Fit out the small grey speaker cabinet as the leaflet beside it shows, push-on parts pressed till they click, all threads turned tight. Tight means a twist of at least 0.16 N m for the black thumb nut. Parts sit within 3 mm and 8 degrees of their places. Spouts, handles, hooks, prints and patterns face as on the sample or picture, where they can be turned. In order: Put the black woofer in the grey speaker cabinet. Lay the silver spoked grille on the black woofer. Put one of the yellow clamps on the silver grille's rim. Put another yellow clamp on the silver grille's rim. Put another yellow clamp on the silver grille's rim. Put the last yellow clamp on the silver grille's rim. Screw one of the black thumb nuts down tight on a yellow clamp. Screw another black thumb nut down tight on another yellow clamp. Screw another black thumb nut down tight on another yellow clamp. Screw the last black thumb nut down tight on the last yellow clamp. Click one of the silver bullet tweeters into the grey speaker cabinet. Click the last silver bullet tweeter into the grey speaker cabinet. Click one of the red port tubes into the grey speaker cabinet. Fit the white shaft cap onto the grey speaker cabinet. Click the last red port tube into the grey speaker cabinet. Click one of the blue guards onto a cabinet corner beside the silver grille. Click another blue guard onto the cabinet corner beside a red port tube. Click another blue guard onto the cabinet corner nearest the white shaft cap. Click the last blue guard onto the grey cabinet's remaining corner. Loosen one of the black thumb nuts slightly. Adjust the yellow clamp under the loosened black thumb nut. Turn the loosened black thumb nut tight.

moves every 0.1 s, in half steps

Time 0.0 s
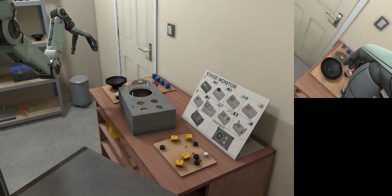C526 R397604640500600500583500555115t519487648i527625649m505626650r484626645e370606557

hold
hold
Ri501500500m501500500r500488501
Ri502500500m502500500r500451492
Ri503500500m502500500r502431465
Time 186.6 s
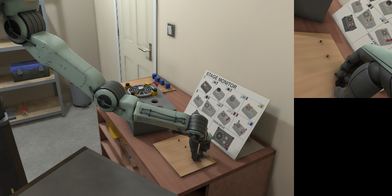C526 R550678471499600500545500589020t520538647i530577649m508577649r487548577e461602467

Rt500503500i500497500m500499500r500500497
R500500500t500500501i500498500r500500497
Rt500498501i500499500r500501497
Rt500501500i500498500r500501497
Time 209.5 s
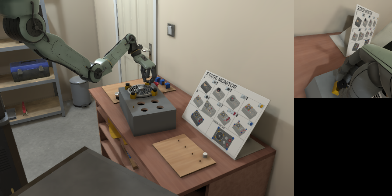C526 R499644609501600501580500440015t508538647i531567648m508577650r487552567e425609554

Rt508492500i501515501m500508500r500498505
Rt511488501i501520501m500509500r500499506
Rt510491501i499512501r500499506
Rt504497501i499503501m501501500r500499506
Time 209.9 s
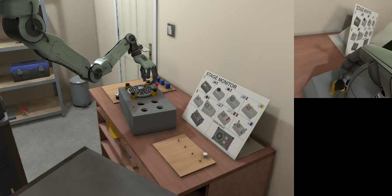C526 R499644608501600501580500439041t520527648i531586650m508586650r487550574e425609553

Rt501501500i499498500r500499506
Rm500498500r500499504
Rr500499502
R498492499
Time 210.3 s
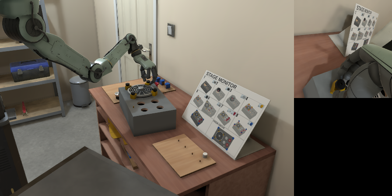C526 R499644608501600500580500440037t520528648i531583650m508584650r487548579e425609554

R498480499t500505499i500497499m500498499
R499474502t499500500i500499500m500499500
R498472503t500502500m500499500
R498486503t501509499i499496500m500495499r500500498
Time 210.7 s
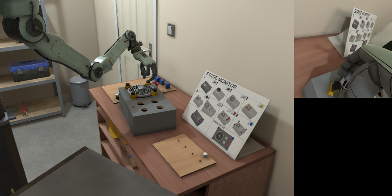C526 R498638608501600501580500440033t520530648i531582650m508583650r487548579e426608555

R500512500t500499500i500501500m500499500r500500501
R500530500t500497501i500501501r500500501
R500530500
R500518500
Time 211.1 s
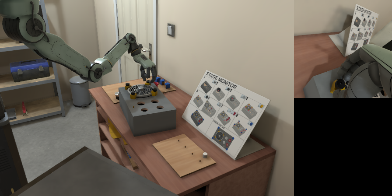C526 R498644608501600500580500440034t520529649i531583651m508582650r487548580e425609554

Ri500500499m500501500
hold
hold
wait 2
R500500500499494502500
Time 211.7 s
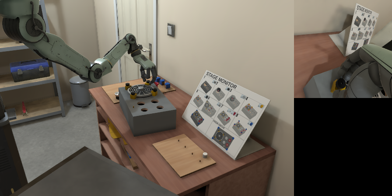C526 R498644608501600500580500440035t520529649i531582650m508583650r487548580e425609554

R500500500501466503500
R500500500502436501500
R499500497500422500500
R499498497501418498500
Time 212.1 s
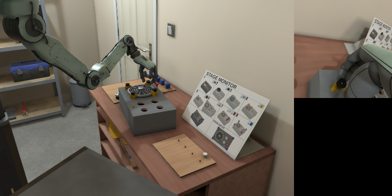C526 R498644608499600500597501476035t520529649i531582649m508583650r487548580e422617546

R500498500501418498500
R500500500500420500500
R500500500502422501500
R501500498503424499500
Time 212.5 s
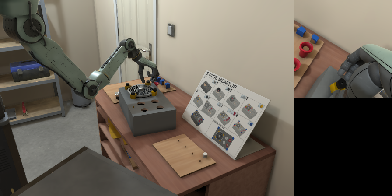C526 R498644609499600499593501536035t520529649i531582650m508583650r487548580e421624535

R501500498503444499500
R501500498502474501500
hold
hold
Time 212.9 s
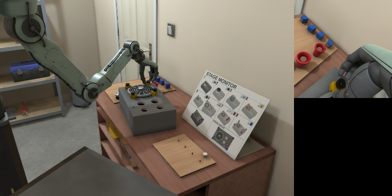C526 R498644608500600500581500559035t520529649i531583650m508583650r487548580e423625531

Rt500501499i500501500
Rt500505499i500498500m500497500
R501500498500506500500t500505500i500496500m500496500
R501500498500532500500m500496500
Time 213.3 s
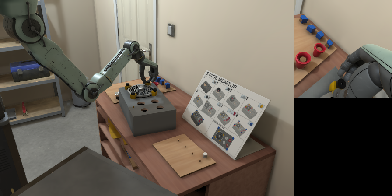C526 R498644608500600500582500557029t520533648i531581650m508580650r487548580e423625532

R500500500500558500500t500503500i500496500m500496500
R497500501500570500500t500504500i500496500m500496500
R499500502498574499500m500496500
R500500500498574499500t500503500i500496500m500496500
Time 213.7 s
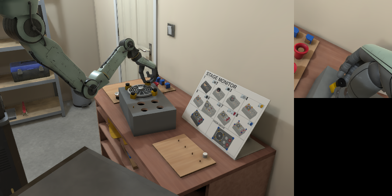C526 R498644608499600501599500512020t520537649i531576650m508576650r487548580e421623538

R500500500498574499500t500499500i500496500m500501500
R500500500497574501500i500496500m500501500
R500500500497574501500t500506499i499499500m500497499
R500500500498574499500t502519495i498494498m500490497r500500497
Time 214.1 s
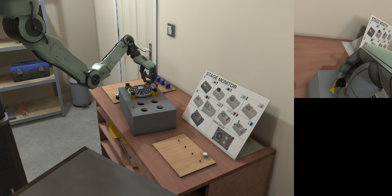C526 R498644608500600501590501457018t519537649i531573650m508575650r487548580e423614549

R499500497500568500500t503530489i498488495m499485494r500500496
R498500496499542502500i498488495
Rt506529489m498481492r500500496
Rt507530488m498479490
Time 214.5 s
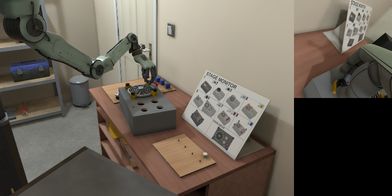C526 R499644609500600500572500431016t516539648i530570649m509578651r487548575e427605556

Rt508530488r500500497
Rr500501497
hold
Rt506523492i499493497m499483492r500500498
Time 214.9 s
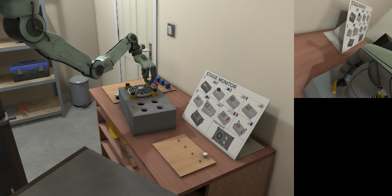C526 R499644609500600500572499431016t517539648i530571649m509578651r487549571e427605556

R496498495t502508498i500497499m500494498r500499501
Rt500499500i500501500m500501500
R498498496
Rm499501500r500500501
Rt500500499i499500500m500502500
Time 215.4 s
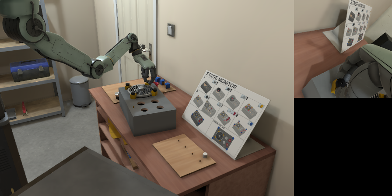C526 R498644608500600500572500430020t517537648i531573649m509579651r487548572e427605556

Rt499498500i499502500m500504500
Rt500493500i500508500m500505499r500500502
Rt502490500i500512500m500504499r500500505
Rt502494500r500500505
